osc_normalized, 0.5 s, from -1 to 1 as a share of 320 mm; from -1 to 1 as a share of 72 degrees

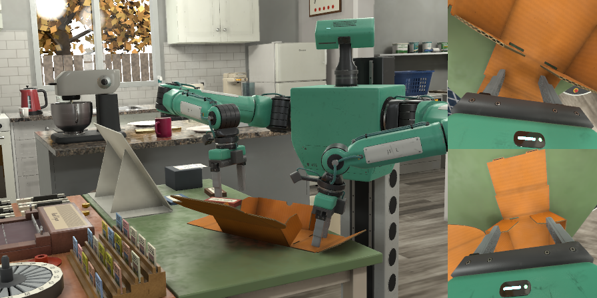R 533 -109 107, 0 6 -100, -100 1 0, 93. L 527 179 16, 6 -20 -98, -95 -30 0, 68. Base. Camera 1717 888 457, -75 -64 -15, -65 76 -4

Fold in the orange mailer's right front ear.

[0.025, 0.043, -0.004, -0.031, 0.081, -0.001, -0.95, 0.000, -0.001, 0.001, 0.000, 0.000, 0.000, -0.24, 0.000, 0.000, 0.000]
